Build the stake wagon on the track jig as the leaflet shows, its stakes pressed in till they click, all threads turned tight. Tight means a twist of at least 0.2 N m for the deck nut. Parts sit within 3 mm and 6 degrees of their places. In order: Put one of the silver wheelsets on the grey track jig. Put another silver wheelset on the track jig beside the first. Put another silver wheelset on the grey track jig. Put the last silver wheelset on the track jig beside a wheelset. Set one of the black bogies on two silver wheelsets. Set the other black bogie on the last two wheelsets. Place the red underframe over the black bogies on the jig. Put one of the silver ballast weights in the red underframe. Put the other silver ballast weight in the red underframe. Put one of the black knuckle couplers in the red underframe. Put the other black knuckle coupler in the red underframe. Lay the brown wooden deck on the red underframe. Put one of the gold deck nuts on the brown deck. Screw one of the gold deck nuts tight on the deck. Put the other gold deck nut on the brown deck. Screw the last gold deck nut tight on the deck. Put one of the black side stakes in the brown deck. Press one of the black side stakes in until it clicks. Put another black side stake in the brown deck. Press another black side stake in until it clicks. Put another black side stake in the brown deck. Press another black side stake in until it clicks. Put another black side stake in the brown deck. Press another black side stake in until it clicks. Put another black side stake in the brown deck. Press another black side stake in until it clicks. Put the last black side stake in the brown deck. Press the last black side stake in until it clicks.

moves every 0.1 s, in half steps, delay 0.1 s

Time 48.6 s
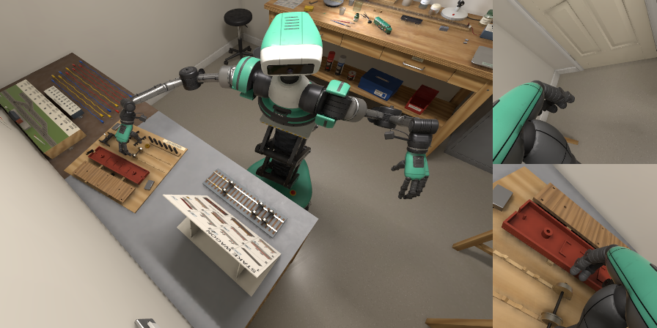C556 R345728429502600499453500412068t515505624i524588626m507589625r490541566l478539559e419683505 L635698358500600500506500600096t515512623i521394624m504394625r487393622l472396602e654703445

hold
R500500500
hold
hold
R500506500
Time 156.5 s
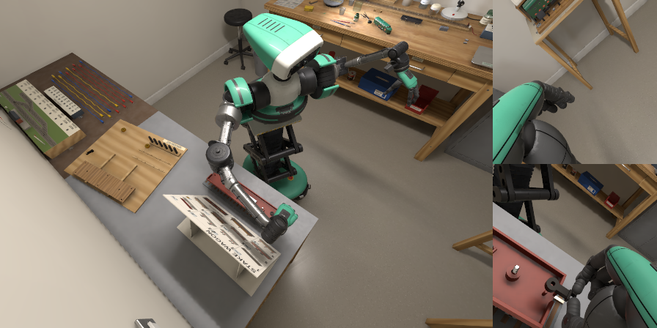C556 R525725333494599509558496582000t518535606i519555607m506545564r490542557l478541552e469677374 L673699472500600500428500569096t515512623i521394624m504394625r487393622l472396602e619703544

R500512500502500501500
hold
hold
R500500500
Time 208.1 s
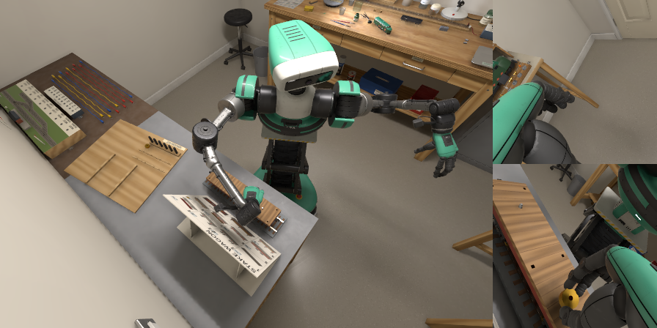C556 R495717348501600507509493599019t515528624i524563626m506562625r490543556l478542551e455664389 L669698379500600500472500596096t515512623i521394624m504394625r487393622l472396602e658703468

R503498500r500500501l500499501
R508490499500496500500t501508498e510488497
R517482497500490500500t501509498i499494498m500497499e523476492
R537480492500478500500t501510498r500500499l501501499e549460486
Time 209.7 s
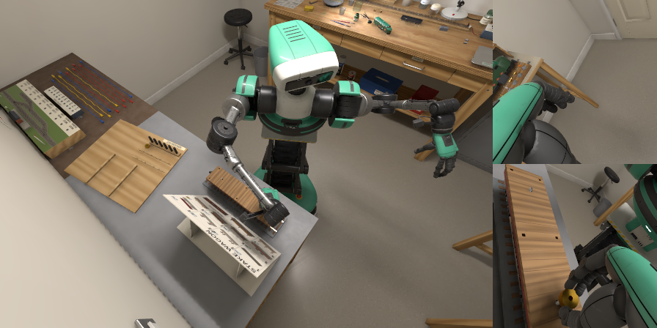C556 R509717345499600506481494598019t516528624i523563626m507562625r490543556l478541551e471657384 L669699379500600500472500596096t515512623i521394624m504394625r487393622l472396602e658703468

R499512504t501511497m500496499
R498516503t501510497m500497499
R499516502
R498512499
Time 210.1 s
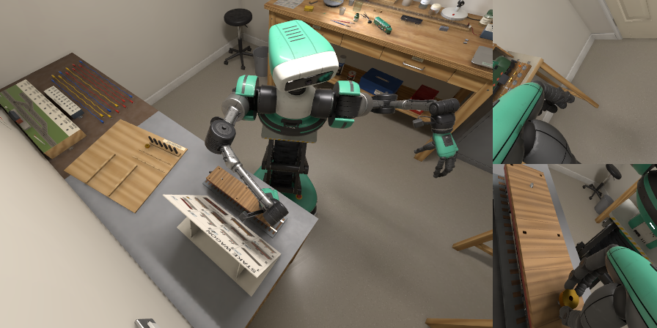C556 R508719345500600504482496598019t515528624i523563625m506562625r490543556l478542551e470658385 L669698379500600500472500596096t515512623i521394624m504394625r487393622l472396602e658703468

R500506500
Rt502512497
hold
hold
R500500500502520501500
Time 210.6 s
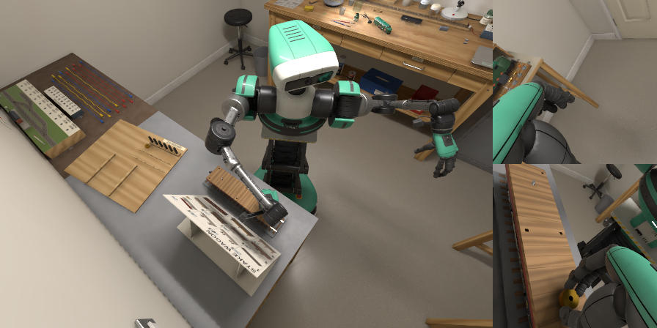C556 R508721345500600504482496598019t515528624i523562625m506562625r490543556l478542551e470659384 L669698379500600500472500596096t515512623i521394624m504394625r487393622l472396602e658703468

R498500499503544502500e489504502
R498500499502578501500
R498500499500600500500e437496524
R497500500500614497500t502513497i499492498m500495498e408504538
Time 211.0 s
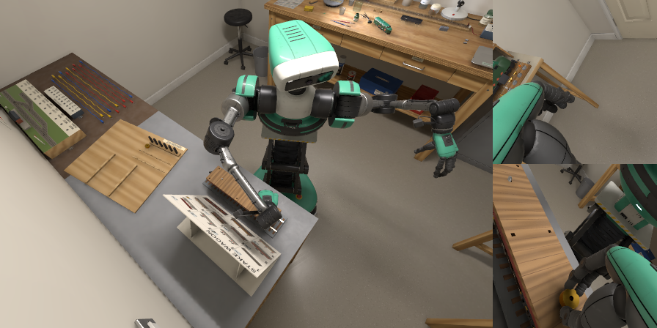C556 R508721345500600505509495599019t515529624i523563625m506563625r490543556l478542551e467659385 L670699379500600500472500596096t515512623i521394624m504394625r487393622l472396602e658703468

R499500502498616499500t502514496m500494498e392522549
R499500502498618499500t503516495i499490497m500493497
R499500502498618499500i499491497
R499498502500618497500t503514496m500494498e409486581
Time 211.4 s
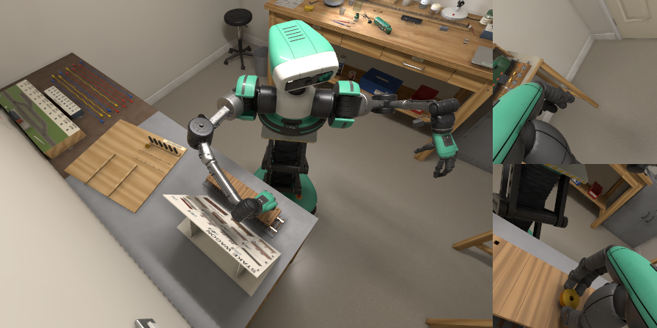C556 R508721345503600503577496564018t514529624i524562625m506562625r490543556l478542551e448662394 L669699379500600500472500596096t515512623i521394624m504394625r487393622l472396602e658703468

R499498502500618497500
R502500501498616499500i498492497e444460580
R502498501496610499500t503513497i498493498m500495498
R503498502496596499500e490426552
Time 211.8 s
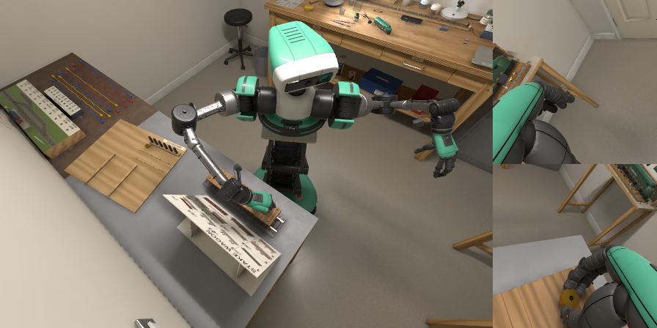C556 R508721345504600501599496489018t514529624i524562625m507562625r490543556l478542551e433658410 L669699379500600500472500596096t515512623i521394624m504394625r487393622l472396602e658703468

R503498502497580498500
R506498502500570497500e546392518
R504498501500562500500t504512497i499494498e562392509
R503498502500554500500t504511497m499496499e553420505
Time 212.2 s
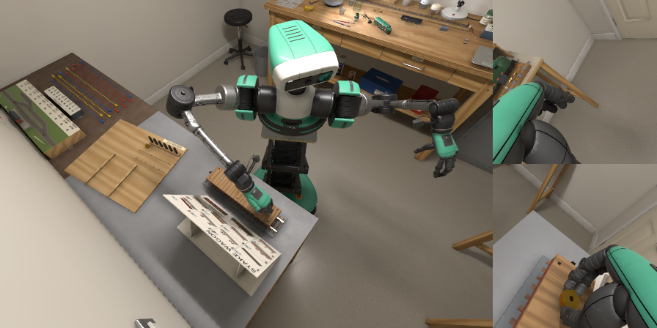C556 R508721345504600497576495435018t514529624i524561625m507562625r490543556l478542551e434641417 L669698379500600500472500596096t515512623i521394624m504394625r487393622l472396602e658703468

R502500504500548500500i499495499e529466501
R502498501499546502500t504510498m500497499e507494497
R500498500499548502500e494516491
R501500498499562502500i499495498e486538478
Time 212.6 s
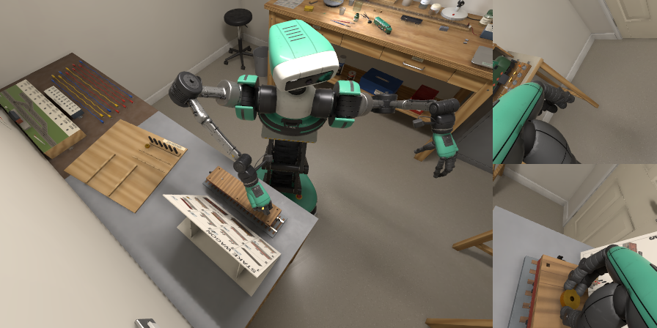C556 R508721345503600496548495413018t514529624i524562626m506563625r490543556l478542551e441632418 L669699379500600500472500596096t515512623i521394624m504394625r487393622l472396602e658703468

R501500498499588502500t504508498e492558455
R501498498499608502500t503507498i499496499m500497499e524546434
R502498497499616502500
R502498497500618503500t503509498m500496499
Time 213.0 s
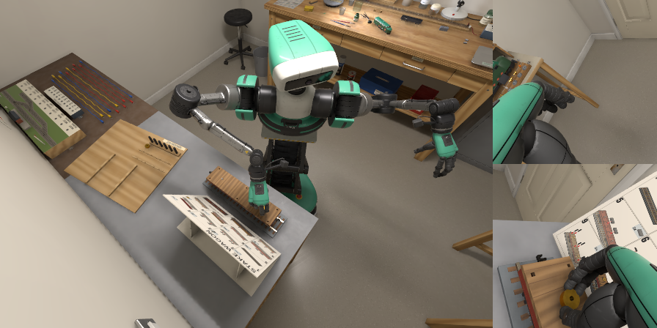C556 R508721345501600495505495400019t515529624i524562625m506563625r490543556l478542551e440640411 L669698379500600500472500596096t515512623i521394624m504394625r487393622l472396602e658703468

R502498497500618503500t503511497i499495498e603494426
R501498498500604503500
R501498498500580503500t503510498
R501498498500552503500t503510497m500496498
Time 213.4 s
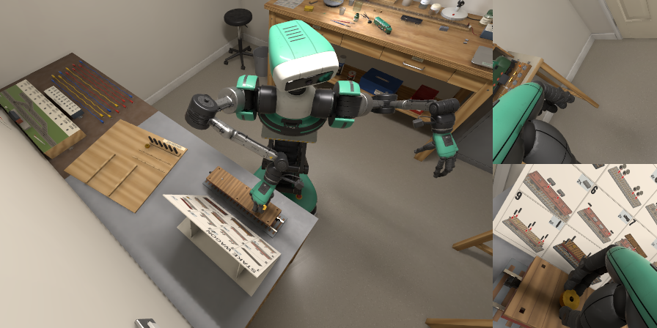C556 R508721345497600496432495427019t515528624i523561625m507562625r490543556l478542551e457640397 L670698379500600500472500596096t515512623i521394624m504394625r487393622l472396602e658703468

Rt503512497e525500488
hold
R500498500t503514496i499493498m499494497
Rt503515496
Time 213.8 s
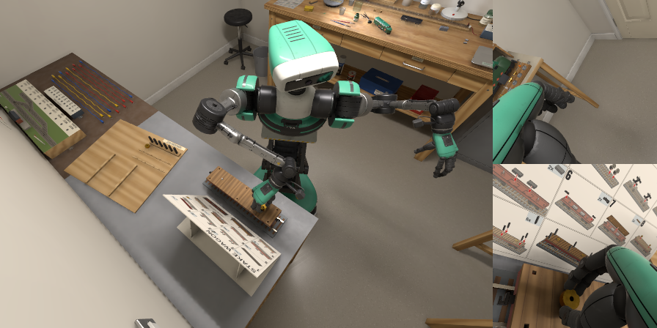C556 R508721345495600497413494451019t516529624i524562625m507563625r490543556l478542551e463641394 L669699379500600500472500596096t515512623i521394624m504394625r487393622l472396602e658703468

Rt502511497i499494498m500495498
R502498501500498500500t501504500i500498500m501499500
R503498502500492500500t500499500i500501500m501501500
R503498502500474500500t500499500i500502500m500502500
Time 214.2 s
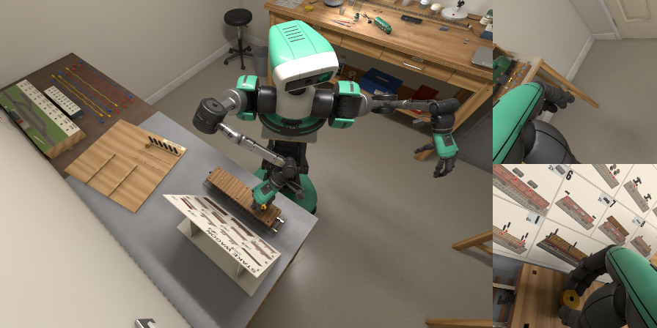C556 R508721345495600497413494450018t516529624i524562625m506562625r490543556l478542551e463641394 L669698379500600500472500596096t515512623i521394624m504394625r487393622l472396602e658703468

R502498501500454500500t500498500m500502500
R500498503500424500500t500497500i500502500m500502500e441488539
R500498503500398500500t500498500
R498498503500384500500e402506570
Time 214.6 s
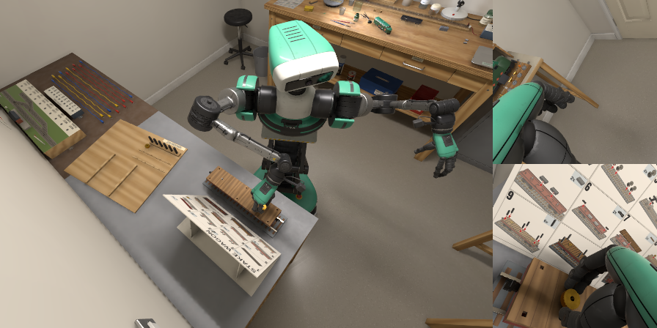C556 R509721345496600496432494427024t515526624i524565625m507566625r490543556l478542551e456639398 L670699379500600500472500596096t515512623i521394624m504394625r487393622l472396602e658703468

R497500505500382500500
R498500503500388500500i500501500m500501500r500500501l500500501
R498502503500396500500i500502500r500497503l501498503e432528562
R497502500501408498500
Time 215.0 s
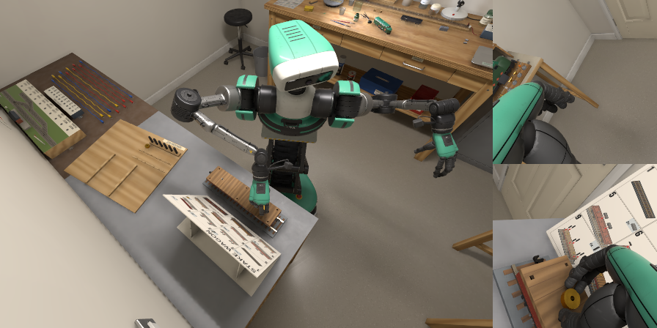C556 R509721345499600495495495400026t515526624i524566626m507567625r490543556l478542551e438643411 L669698379500600500472500596096t515512623i521394624m504394625r487393622l472396602e658703468

R498498499501420498500r500498503l500500503
R497498498500428497500l500499504
R497500498500430497500r500501504l501499504e474554506
R495500497500428500500r500500505e473584493
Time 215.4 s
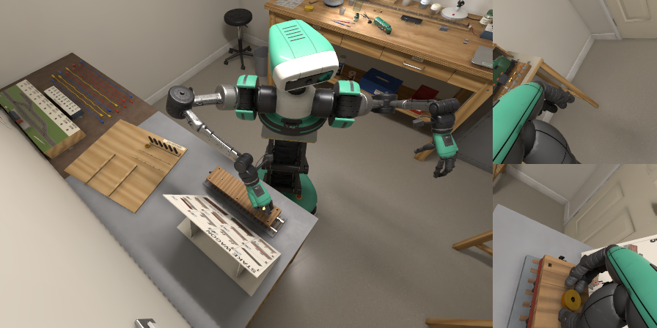C556 R509721345502600496559496419027t515525624i524568626m507568625r490540560l478540556e431646418 L670699379500600500472500596096t515512623i521394624m504394625r487393622l472396602e658703468

R495502497502426501500e480596483 Le500502500
R497500498501420498500l500500501e495594472
R498502499503406500500r500500501e514584456
R498502499503392500500r500500501
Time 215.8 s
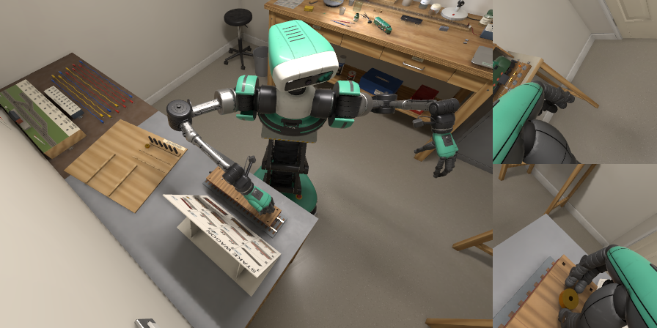C556 R508720345503600498591496458028t515525624i524568626m507568625r490540565l479539558e427663415 L669698379500600500472500596096t515512623i521394624m504394625r487393622l472396602e658703468

R502500497503382500500
R502500497503380500500e580516414
R504500498502380501500
R503498500502386501500e597496424
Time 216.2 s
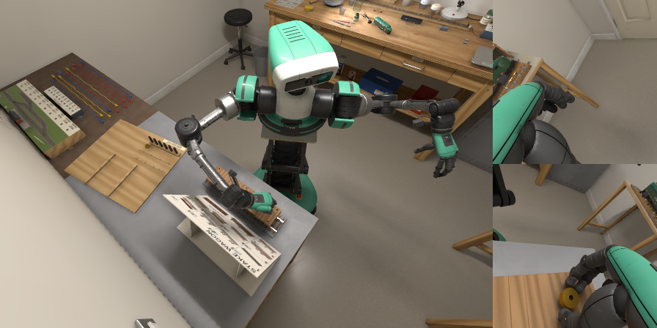C556 R508720345505600501597495523028t515525624i524568626m507568625r490540566l478539559e438672401 L669698379500600500472500596096t515512623i521394624m504394625r487393622l472396602e658703468

R503500500502408501500e585490442
R501498498500434503500
R500500500500466503500
hold
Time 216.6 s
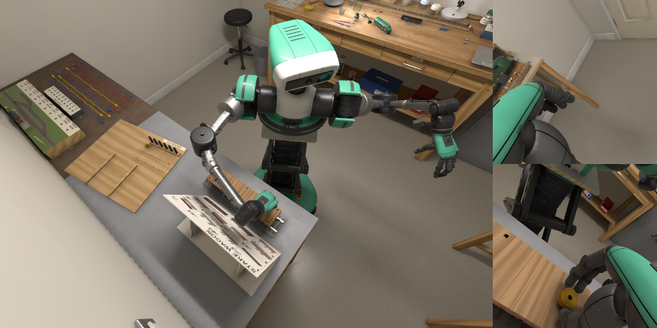C556 R509720344504600504559494580028t515525624i524568626m507568625r490540566l478539559e453671390 L670699379500600500472500596096t515512623i521394624m504394625r487393622l472396602e658702468

hold
hold
Ri500499500m500499500
Rt500505500i500495500m500495500
R497500500500502500500
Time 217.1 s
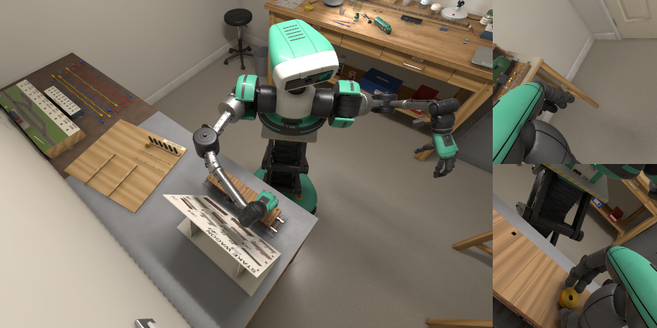C556 R509720344503600505551494586028t515525624i524568626m507568625r490540566l478539559e455671389 L669699379500600500472500596096t515512623i521394624m504394625r487393622l472396602e658702468

R496500502501506498500
R497500500501510498500t500503499i499498499m500498499
R499500502500528500500t501510497i499495498m499495498r500501498l501500498
R499500502499550502500t502516495i499492497m499493496r500500497e456496525
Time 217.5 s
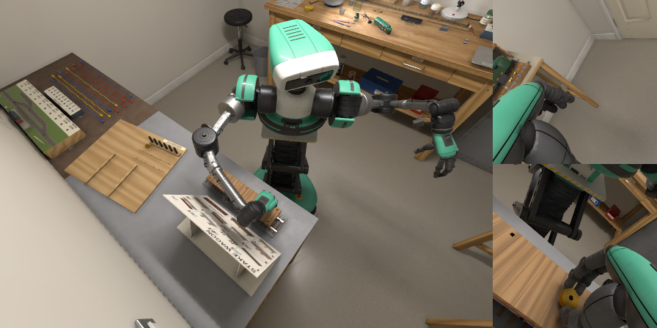C556 R508721345504600505554494584021t515528624i524564626m507564626r490540566l478539559e454671389 L669699379500600500472500596096t515512623i521394624m504394625r487393622l472396602e658702468

R499500502500582500500r500500497l501500497
R499498502500608500500t503515495i498492498m500493497r500500497e410494569
R499496502498624499500i498492498m500493498r500500497l500500498
R499498502498626499500r500500497l500500498e416476592
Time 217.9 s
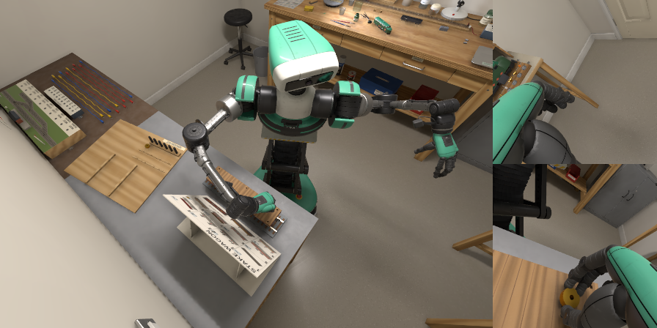C556 R508721345504600504583495556018t514530624i524563625m506563624r490540563l479540556e441671398 L669699379500600500472500596096t515512623i521394624m504394625r487393622l472396602e658703468

R500496503498618499500t502515496r500500497l500500498
R502496501498606499500e455458568
R503498502497596498500r500501498l500501498
R503496500497586498500e485452536
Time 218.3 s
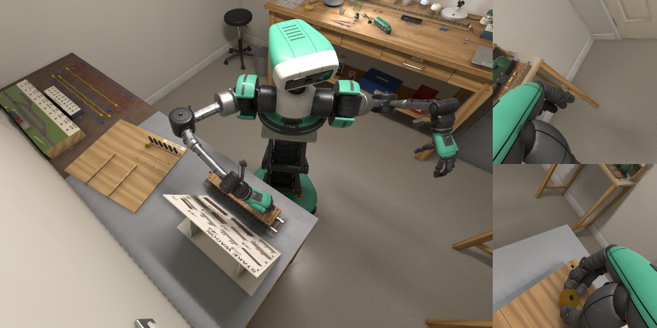C556 R508721345504600500595496469018t515530624i524563625m506563625r490540559l479540554e428665413 L669698379500600500472500596096t515512623i521394624m504394625r487393622l472396602e658703468

R504496501498580499500
R503498502500578500500t502515496i499493498m500494498r499501499l500501499e504470505
R503498502500582500500
R503496500500588500500t503513496r500501499l500501499
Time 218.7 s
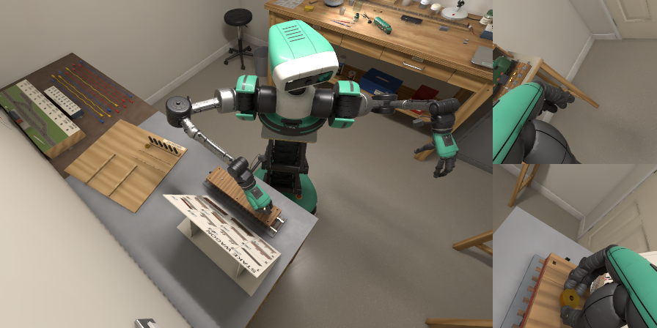C556 R508721345504600497568495427018t514530624i524563625m506562625r490541558l478541552e427658418 L669698379500600500472500596096t515512623i521394624m504394625r487393622l472396602e658703468

R502496497500598500500i499494498r500501499
R502496497499610502500t503512497m500494498
R502496497499622502500t503512497m500495498r500501499e580474414
R502498497500628503500t503512497
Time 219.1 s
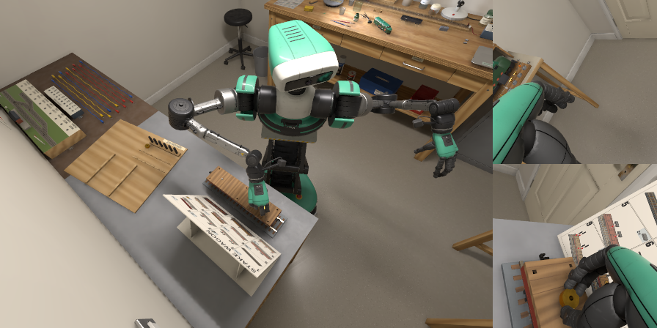C556 R508721345501600496502496400018t514529624i524563625m506562625r490542556l478542551e432655411 L669698379500600500472500596096t515512623i521394624m504394625r487393622l472396602e658703468

R502498497500630503500i499495499e609486410
R502498497502630504500t503512497e613498418
R501498498502628504500e620474440
R501500498502628504500t503511497m500496498e624452460
